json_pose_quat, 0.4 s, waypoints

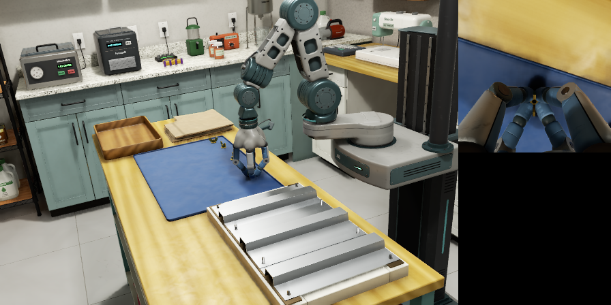R 441 -115 22, 0 0 -100, 45 89 0, 8, tips 0 -13 158, 13 0 157, 0 14 158, -15 0 157. Base. Camera 953 1156 650, -30 -88 -37, -93 36 -9
{"arm": {"position": [0.441, -0.115, 0.022], "rotation": [0.000, 0.230, 0.973, 0.000], "gripper": 0.008, "thumb": [0.000, -0.013, 0.158], "index": [0.013, 0.000, 0.157], "middle": [0.000, 0.014, 0.158], "ring": [-0.015, 0.000, 0.157]}, "base": [0.000, 0.000, 0.000]}

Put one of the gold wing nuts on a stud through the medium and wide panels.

{"arm": {"position": [0.441, -0.116, 0.037], "gripper": 0.000, "thumb": [0.000, -0.006, 0.154], "index": [0.001, 0.000, 0.151], "middle": [0.000, 0.000, 0.151], "ring": [-0.005, 0.000, 0.152]}, "base": [0.000, 0.000, 0.001]}
